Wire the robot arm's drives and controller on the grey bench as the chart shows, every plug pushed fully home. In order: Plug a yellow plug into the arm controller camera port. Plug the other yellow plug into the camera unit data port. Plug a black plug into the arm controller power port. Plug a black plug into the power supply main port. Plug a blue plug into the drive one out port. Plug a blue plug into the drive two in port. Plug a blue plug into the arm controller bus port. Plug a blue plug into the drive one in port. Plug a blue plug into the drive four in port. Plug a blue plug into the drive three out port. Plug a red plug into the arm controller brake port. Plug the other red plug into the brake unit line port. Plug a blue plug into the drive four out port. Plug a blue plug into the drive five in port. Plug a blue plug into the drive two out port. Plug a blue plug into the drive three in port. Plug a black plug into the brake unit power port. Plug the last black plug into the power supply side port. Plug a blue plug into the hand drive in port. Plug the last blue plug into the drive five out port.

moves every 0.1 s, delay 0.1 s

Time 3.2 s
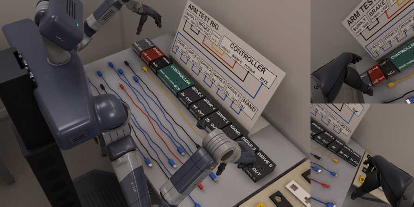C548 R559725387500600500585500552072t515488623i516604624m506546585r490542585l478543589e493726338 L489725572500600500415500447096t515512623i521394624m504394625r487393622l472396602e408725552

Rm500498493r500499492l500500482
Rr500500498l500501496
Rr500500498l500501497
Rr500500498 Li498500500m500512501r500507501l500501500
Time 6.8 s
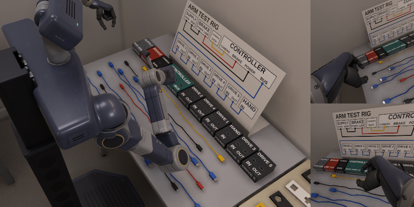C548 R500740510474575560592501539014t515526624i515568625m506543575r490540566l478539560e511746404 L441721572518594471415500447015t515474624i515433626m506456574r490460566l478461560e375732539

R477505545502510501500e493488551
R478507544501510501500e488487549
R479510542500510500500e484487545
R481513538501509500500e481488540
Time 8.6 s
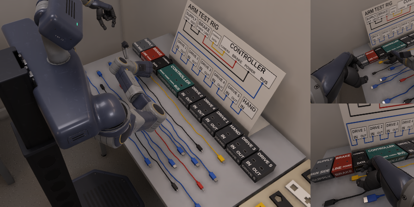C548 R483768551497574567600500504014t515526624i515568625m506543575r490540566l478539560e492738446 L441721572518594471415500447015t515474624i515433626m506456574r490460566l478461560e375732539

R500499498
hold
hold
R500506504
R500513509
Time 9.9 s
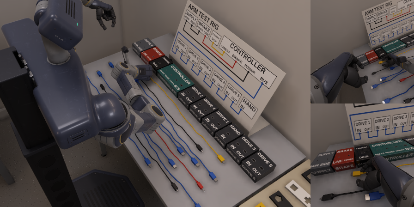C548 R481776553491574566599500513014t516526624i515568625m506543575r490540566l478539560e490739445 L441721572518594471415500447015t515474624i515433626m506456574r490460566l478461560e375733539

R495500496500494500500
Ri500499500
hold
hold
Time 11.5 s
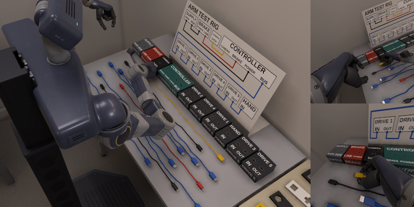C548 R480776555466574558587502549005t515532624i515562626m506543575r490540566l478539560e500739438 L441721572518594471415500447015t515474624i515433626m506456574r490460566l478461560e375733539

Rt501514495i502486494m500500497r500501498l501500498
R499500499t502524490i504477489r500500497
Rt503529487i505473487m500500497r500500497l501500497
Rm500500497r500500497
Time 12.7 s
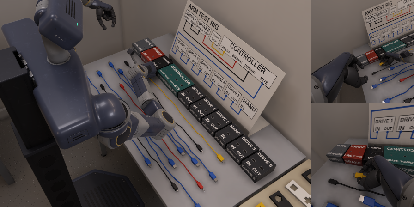C548 R480776555465574557587502550005t515532624i517562625m506544569r490540560l479539555e500739438 L441721572518594471415500447015t515474624i515433626m506456574r490460566l478461560e375733539

Rt500498500
Rt500498500
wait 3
Ri500499500
hold
Rt500503500i499497500m500500506r500500506l500500505
Rt500503501i499496500
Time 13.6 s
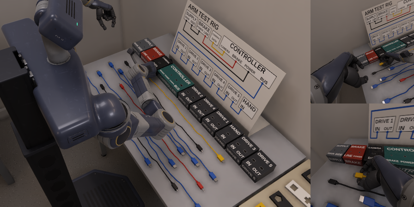C548 R480776555465574557586502550009t515530624i517563625m506544569r490540561l479539555e500739438 L441721572518594471415500447015t515474624i515433626m506456574r490460566l478461560e375733539

Rt500503501i500496500m500500504
Rt500499500i500499500
Rt501511496i502489496m500500499r500501499l501500499
Rt502522492i503479491m500500497r500500497l501500497
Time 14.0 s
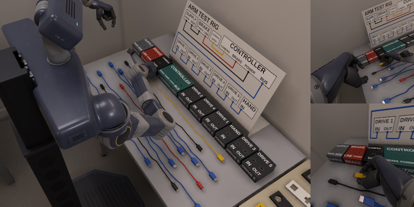C548 R480776555465574557586502550006t515531625i516561626m506544574r490540566l478539560e500739438 L441721572518594471415500447015t515474624i515433626m506456574r490460566l478461560e375733539

Rt501518494i502483494
Rt501512496i502488496m500500497r500500497l501500497
Rm500500497r500500497
Rm500500497r500500497l500500498
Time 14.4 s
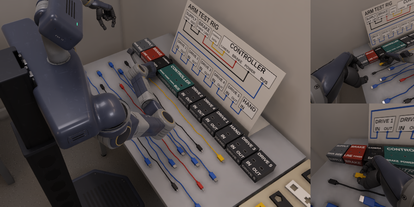C548 R480776555465574557586502550004t515533624i516560625m506544571r491540563l479539556e500739438 L441721572518594471415500447015t515474624i515433626m506456574r490460566l478461560e375733539

Rm500500497r500500497l500500498
hold
Rm500500497r500500497l500501498
hold
Rm500500497r499501498l500501498
hold
Rm500501498r500501499l500501499
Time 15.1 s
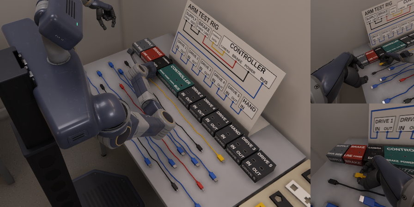C548 R480776555465574557586502550004t515533624i516560625m507544565r490540557l479540552e500739438 L441721572518594471415500447015t515474624i515433626m506456574r490460566l478461560e375733539

R500497499
R500486498m500501499r500502499l500501499
R501475497e508491503
R503470496498497498500e513485505
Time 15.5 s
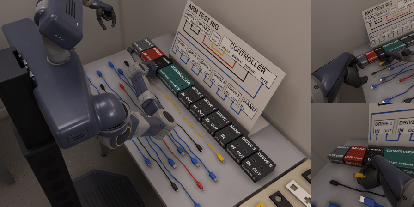C548 R480772555465574557587502550004t515533624i516560625m507545563r490542556l478542551e501739438 L441721572518594471415500447015t515474624i515433626m506456574r490460566l478461560e375733539

R505470496495492496500
R506473496492488495500
R506474496491486495500
R505475496491485494500t501514496i502487495
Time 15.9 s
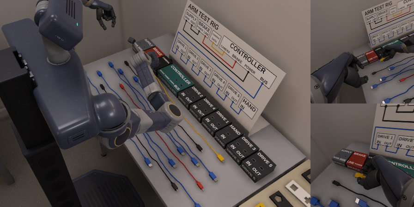C548 R482760553463581545579502561004t515533624i516560625m507545563r490542556l478542551e507731440 L441721572518594471415500447015t515474624i515433626m506456574r490460566l478461560e375733539

R505476496492484494500t501512496i502488496
R505476496493484495500
R505476496493484495500
R506478496494484494500e507476506
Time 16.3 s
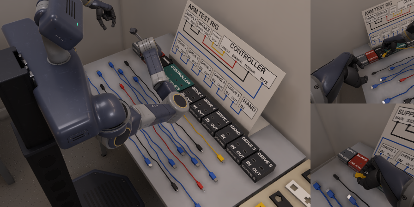C548 R485750551462589526563504578004t515533624i516560625m507545563r490542556l478542551e512721443 L441721572518594471415500447015t515474624i515433626m506456574r490460566l478461560e375733539

R507480495495483494500
R509482493496483493500
R509485491497483493500
R511488489498483493500
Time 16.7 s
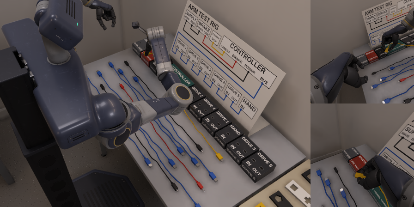C548 R488742549466594510541505591004t515533624i516560625m507545563r490542556l478542551e515712445 L441721572518594471415500447015t515474624i515433626m506456574r490460566l478461560e375733539

R513490488499484493500
R514492487500484492500
R515495485501484491500
R515496484502484491500
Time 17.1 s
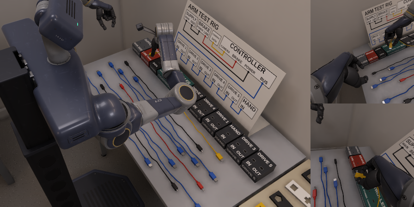C548 R495738543476597501517503598004t515533624i516560625m507545563r490542556l478542551e517709443 L441721572518594471415500447015t515474624i515433626m506456574r490460566l478461560e375733539

R516497484503485490500
R516497484504486489500e511499485
R515497483505487489500e512500482
R515497483506488488500
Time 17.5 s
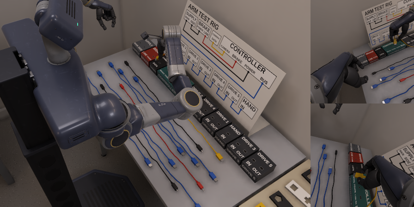C548 R502737537492600503495497600004t515533624i516560625m507545563r490542556l478542551e522709437 L441721572518594471415500447015t515474624i515433626m506456574r490460566l478461560e375733539

R515498483506489487500
R515498483506490487500
R514499484507490487500
R513502485507491486500
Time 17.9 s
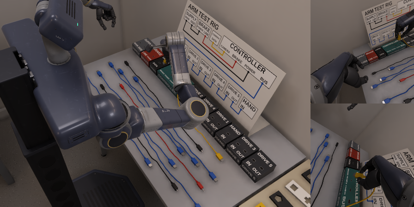C548 R510736530510599512477490597004t515533624i516560625m507545563r490542556l478542551e527711427 L441721572518594471415500447015t515474624i515433626m506456574r490460566l478461560e375733539

R511505487507492485500
R508508490508493485500e504509480
R506511492508494485500e502510481
R505515493507495485500e500513483
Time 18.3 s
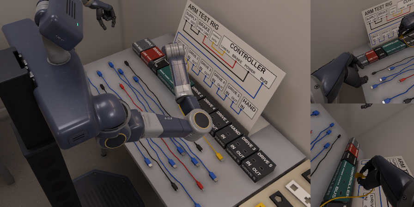C548 R515739526530592526463486592004t515533624i516560625m507545563r490542556l478542551e529715418 L441721572518594471415500447015t515474624i515433626m506456574r490460566l478461560e375733539

R503518495507495484500e497516486 L500499498
R501520497507495483500e495517488
R500521499506496484500e494517490
R500524500506497485500e491520492
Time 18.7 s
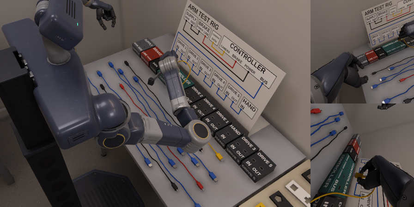C548 R518747525549578538452488587004t515533624i516560625m507545563r490542556l478542551e528722411 L441721572518594471415500447015t515474624i515433626m506456574r490460566l478461560e375732539

R501525500505498486500
R504524501503498492500
R506520502
R505511501
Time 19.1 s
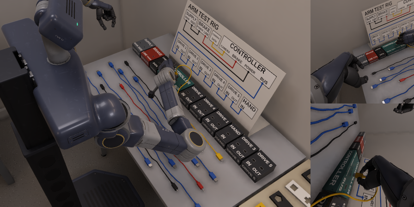C548 R519758526559567544448491585004t515533624i516560625m507545563r490542556l478542551e524730408 L441721572518594471415500447015t515474624i515433626m506456574r490460566l478461560e375732539

hold
R500500499
hold
hold
R500499500501501499500
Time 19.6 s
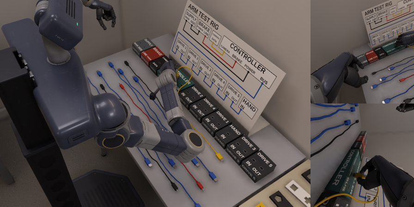C548 R520760527559567544448491585004t515533624i516560625m507545563r490542556l478542551e523731407 L441721572518594471415500447015t515474624i515433626m506456574r490460566l478461560e375733539

R500500501
R499502500
R499502499
R500504498
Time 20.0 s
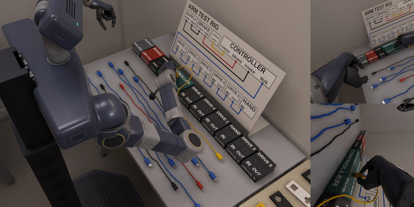C548 R520760527560566544448490585004t515533624i516560625m507545563r490542556l478542551e523732408 L441721572518594471415500447015t515474624i515433626m506456574r490460566l478461560e375733539

R501505498
R501505498t502515495i502485494
Rt503518494i503482493
R501503499t504521492i504479491
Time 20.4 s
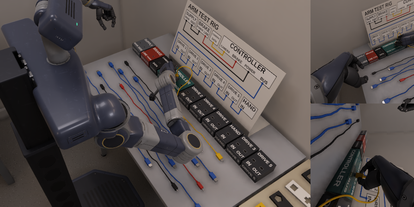C548 R520761527560566545448490585004t514533623i516560625m507545563r490542556l478542551e522733407 L441721572518594471415500447015t515474624i515433626m506456574r490460566l478461560e375732539

Rt504523491i504476490
Rt505527489i505472487
R501505498
R502506497i503472486
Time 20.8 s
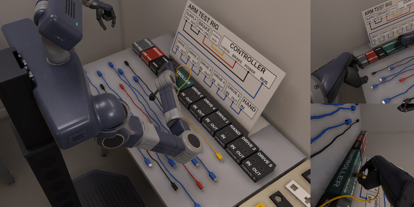C548 R520761527560566545448490585003t514535623i517560625m507545563r490542556l478542551e522733408 L441721572518594471415500447015t515474624i515433626m506456574r490460566l478461560e375733539

hold
L500499499
hold
hold
R502505498500500500500t507530486i506469484
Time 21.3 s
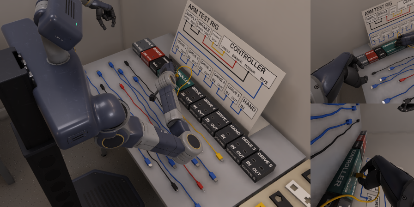C548 R520761527560566545448490585003t513534623i516560625m507545563r490542556l478542551e522733407 L441721572518594471415500447015t515474624i515433626m506456574r490460566l478461560e375732539

Rt508533484i507467482
R502507497502501500500t508533483i507466481
R503509497503501501500
R503510496503501501500
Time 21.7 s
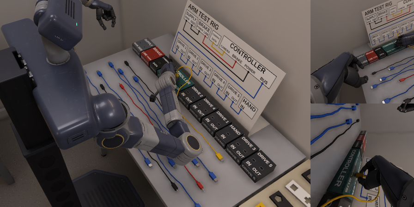C548 R520762527561565546448488585002t513535623i516560625m507545563r490542556l478542551e521735406 L441721572518594471415500447015t515474624i515433626m506456574r490460566l478461560e375732539

R504512495503501501500t509532484
R504514495503502502500
R505514496502502501500
R505511496501501501500
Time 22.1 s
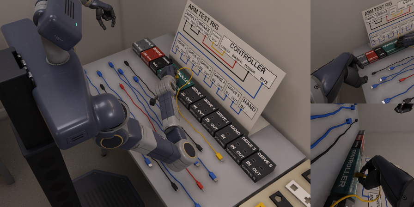C548 R520763526560562550449481584001t512537622i516561625m507545563r490542556l478542551e517740403 L441721572518594471415500447015t515474624i515433626m506456574r490460566l478461560e375732539

Rt507531485
hold
hold
hold
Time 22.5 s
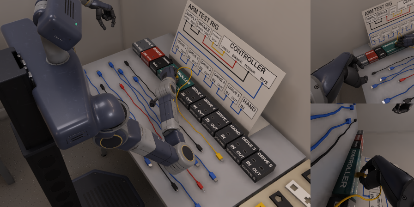C548 R520764526559561552449479583000t510539621i515563625m507545563r490542556l478542551e516741401 L441721572518594471415500447015t515474624i515433626m506456574r490460566l478461560e375732539

R501503501494501497500t507521491i505470487
R499499503490501495500t503507498i502489497
R498499503493501497500t499500500i499501500
R499500501t499499499i499503500
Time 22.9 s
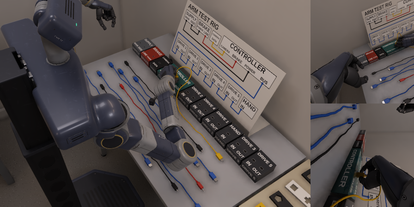C548 R520763526562563547449487585002t511537622i516563626m507545563r490542556l478542551e518738405 L441721572518594471415500447015t515474624i515433626m506456574r490460566l478461560e376732539

Rt499499499i499504500
Rt500498499i500505500
Rt503493501i500503500m500498503r500500503l500498504
R498497499t505491502i500501500m500499506r500499504l500499503 L502500496
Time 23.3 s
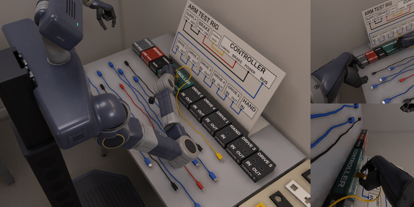C548 R520764527563563545449489586007t510534622i515567626m507545563r490542556l478542551e518738406 L441721572518594471415500447015t515474624i515433626m506456574r490460566l478461560e375732539

R494491495t504493502m500500506r500500505l501498506 L515502481499502501500e495497500
R489483490t502497502m500500503r500499504 L528504465497504502500e498494503
R487474488502502501500t501500501m500500502r500500503l500500503 L533504458496504503500e500493506
R487466488505504503500m500500502l500500502 L535504457496504503500e506492509
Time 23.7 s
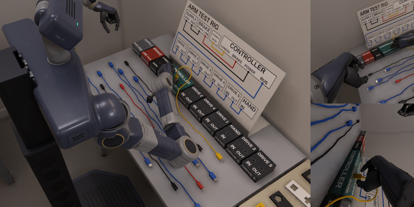C548 R517760525563563546449489585016t514525624i515568626m507544569r490542562l479539557e519738405 L447722564515594468414497450015t515474624i515433626m506456574r490460566l478461560e374731539

R487461487509507506500r500500502l500500502 L534505458496504503500e515497510
R489458484512509508500m500500502 L534505458496504503500e522499511
R495461477513509510500m500500502 L534505458495504503500e525499512
R500466470513509510500m499500502r500499501 L534505458495504502500e527498512
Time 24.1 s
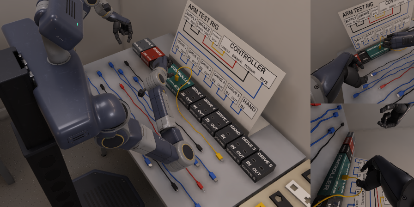C548 R512743520562563548459474587015t515526625i515568626m507544571r490541564l478539559e515742403 L463725546508592462411489456015t515474624i515433626m506456574r490460566l478461560e380729544

R504471465513509510500m499500502 L534505458496504502500e530497512
R507475461512508511500m500500502r500499501 L533505458496504503500e534496512
R512480457511507512500 L534505459495504503500e537495510
R515484453511507513500e470514461 L534505459495503502500e538495507
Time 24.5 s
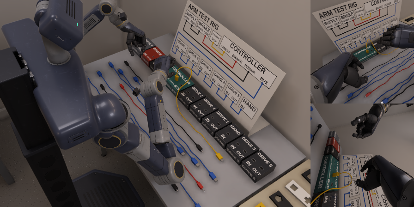C548 R513730505558563552477451584015t515526625i515568626m506544574r490540565l478539559e506750392 L478727527501589455409482462015t515474624i515433626m506456574r490460566l478461560e394728549

R516486450510507514500e469510460 L534505458495503502500
R516486449509507514500e470506462 L533505459495503502500
R517487450508506515500e475500463 L533505459494502501500
R517488450507506516500e482493463 L533506459494501500500e541505491
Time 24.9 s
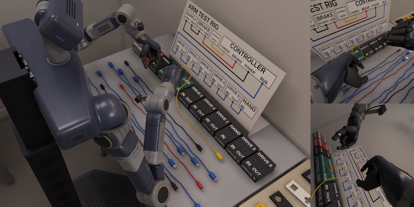C548 R520723484550565557498435576015t515526625i515568626m506544574r490540566l478539559e492755375 L493729509495585448408476469015t515474624i515433626m506456574r490460566l478461560e412725551

R518487450505506517500e489488464 L533506459495500499500e539508487
R518487450503505518500 L532506459495498497500e534507486
R518487450501505518500 L531506459496496496500e530505486
R518487450500506518500 L531506460497495495500e530503485
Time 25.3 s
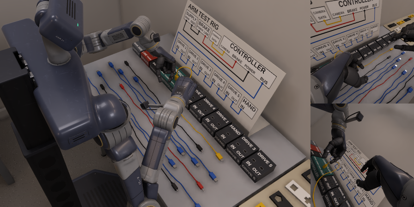C548 R528717462538571559522431569015t515526625i515568626m506544574r490540566l478539559e485751359 L508732490495581441408474471015t515474624i515433626m506456574r490460566l478461560e429727547

R518487451498506518500 L531507460498495494500e530502483
R518486451497506518500 L531508460499495494500
R518486451496506517500 L531509460500495495500
R518486452495506517500 L531509460500495495500
